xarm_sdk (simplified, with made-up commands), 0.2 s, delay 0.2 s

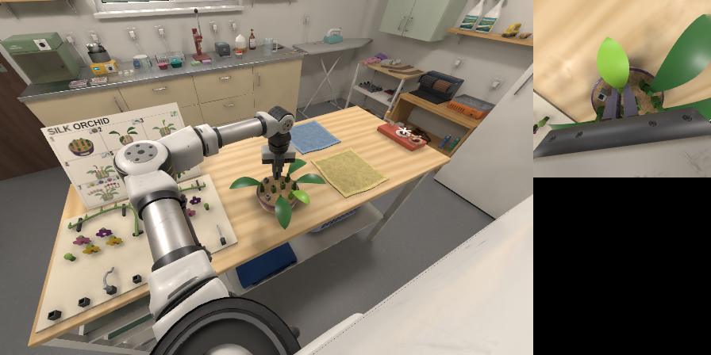R 692 -303 90, 2 0 -100, -38 -92 0, 7. Base. Camera 242 -36 606, 62 -31 -72, -45 -89 0
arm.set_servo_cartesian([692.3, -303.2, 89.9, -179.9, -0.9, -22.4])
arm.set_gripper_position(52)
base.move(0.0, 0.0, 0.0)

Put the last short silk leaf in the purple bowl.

arm.set_gripper_position(166)
base.move(-0.1, 0.2, 0.0)
